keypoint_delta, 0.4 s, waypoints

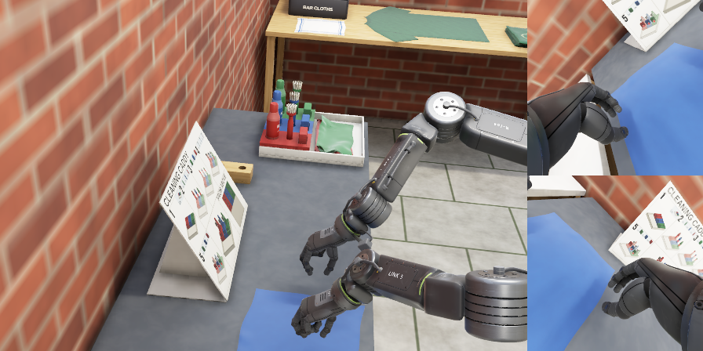R 167 901 1135, 0 100 0, -99 0 13, 24, tips 13 21 105, 20 58 106, 6 57 106, -8 34 55, -18 33 50. L 142 902 937, 0 100 0, 99 0 -12, 24, tips 12 -21 104, 20 -57 105, 5 -58 105, -8 -34 56, -18 -33 50. Base. Camera 996, 2 50 87, 100 -4 0

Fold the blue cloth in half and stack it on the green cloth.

R500500501504500498495500499t500500500i500501500m500501500r500500500l500500500 L500500500500500500500500500t500500500i500499500r500500500l500500500 B500527500
